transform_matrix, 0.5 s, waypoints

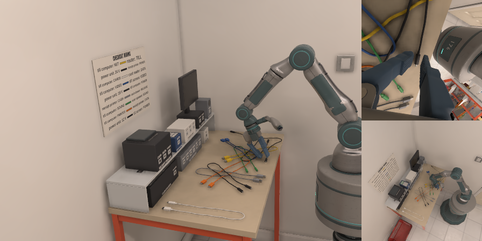R 415 33 853, -43 -2 -90, -90 -6 43, 20. Base. Camera 8 1621 1594, 46 -83 -31, -88 -46 -8
matrix: 0.066 -0.901 -0.429 0.415 -0.998 -0.062 -0.024 0.033 -0.005 0.429 -0.903 0.853; gripper: 0.020
base: 0.000 0.000 0.000

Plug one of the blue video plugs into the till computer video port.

matrix: -0.489 -0.817 -0.305 0.478 -0.869 0.427 0.252 -0.008 -0.075 0.388 -0.918 0.876; gripper: 0.041
